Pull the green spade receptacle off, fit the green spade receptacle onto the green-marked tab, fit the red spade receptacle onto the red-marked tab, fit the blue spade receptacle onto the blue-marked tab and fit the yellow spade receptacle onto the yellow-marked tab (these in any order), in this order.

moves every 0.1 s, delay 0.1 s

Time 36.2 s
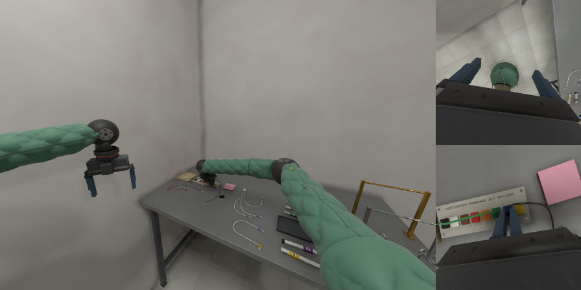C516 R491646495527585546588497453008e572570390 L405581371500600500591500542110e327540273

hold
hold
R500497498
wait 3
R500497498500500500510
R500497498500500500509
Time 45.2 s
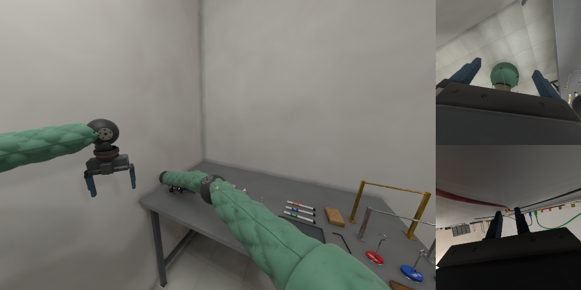C516 R462649476585553510489500599026e498583379 L406581371500600500591500542110e328540273

hold
L502499500
hold
hold
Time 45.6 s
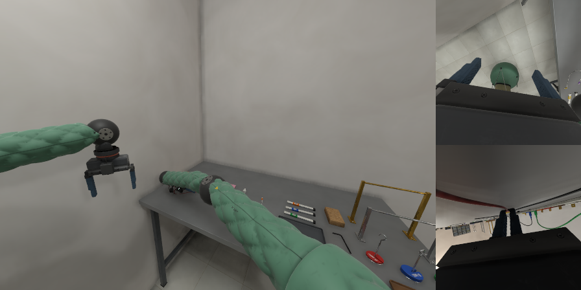C516 R462649476585552509489500599008e497584379 L406581371500600500591500542110e328540273

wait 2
R504495496
R504489496500500501500
R504480498503501502500
R504475500507503504500e493492498
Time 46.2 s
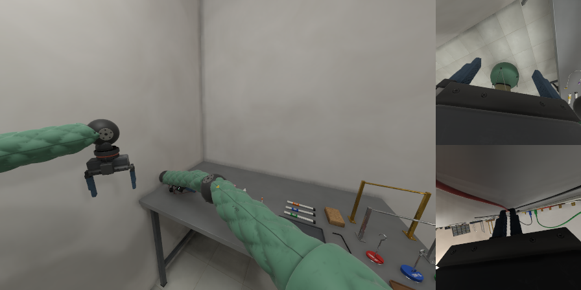C516 R462648476585553510489500599008e499582380 L406581371500600500591500542110e328540273

R504479503515508507500e495493497
R504485507523512511500
R506493509527515514500
R506495511529517516500
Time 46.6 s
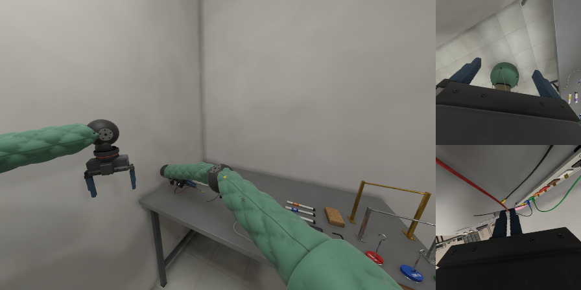C516 R463640478580558513500477597008e507573384 L406581371500600500591500542110e328540273

R506497511529518518500
R506497511529520518500e512501504
R507496511529521519500e511501503 Le502505505
R505495511527521519500e511504503
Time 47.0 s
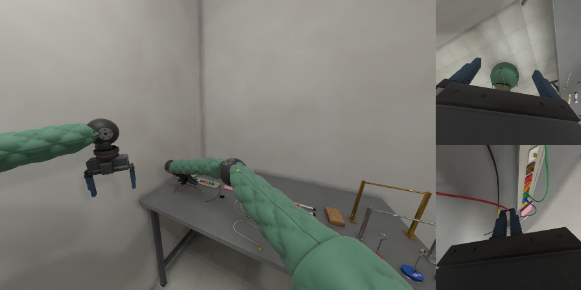C516 R465637483569569521535443574009e518567387 L406579371500600500591500542110e328540273

R506494511526522521500
R506499510524523521500
R507497512524524522500
R506497511523525522500
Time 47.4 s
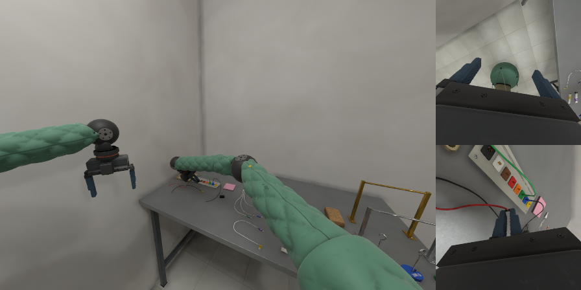C516 R466637489556578529571437531009e530566390 L406581371500600500591500542110e328540273

R506496510521524523500e513506503
R505496511520524524500
R506495512518524523500
R507499512515523521500
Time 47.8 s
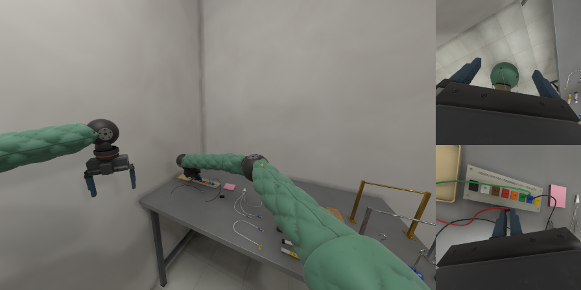C516 R469636494541583538591463483009e543566391 L406581371500600500591500542110e328540273

R509503515512518517500
R511508516507511511500
R511511515504505506500
R508510511
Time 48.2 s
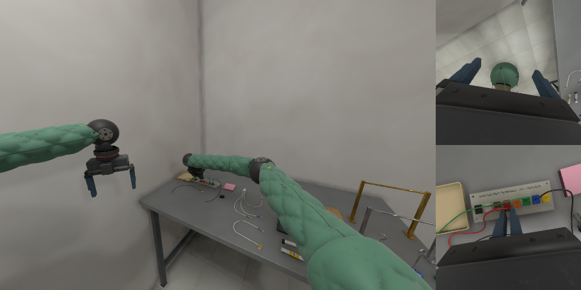C516 R472638500531585543588491454008e549570392 L406581371500600500591500542110e328540273

R505507506
R502504501 L500498498
hold
hold
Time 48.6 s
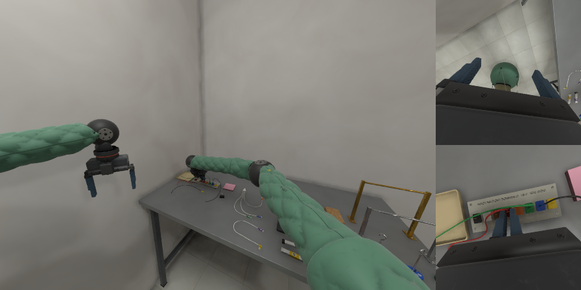C516 R474642504530585544588493453008e549573391 L406581371500600500591500542110e328540272

hold
hold
hold
hold
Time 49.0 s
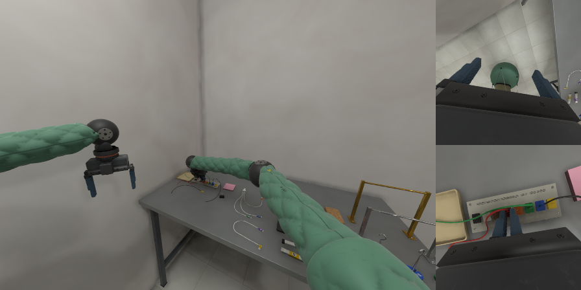C516 R474642504530585544588493453008e549573392 L405581371500600500591500542110e328540273

hold
R499499498
R497500498
R498500498
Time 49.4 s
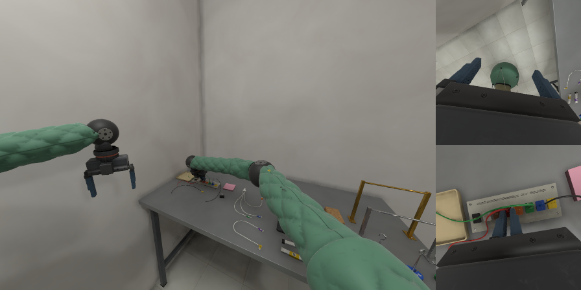C516 R474643504530585544588493453008e548573392 L405581371500600500591500542110e328540272

hold
hold
hold
R501500498
R501503498e484507499
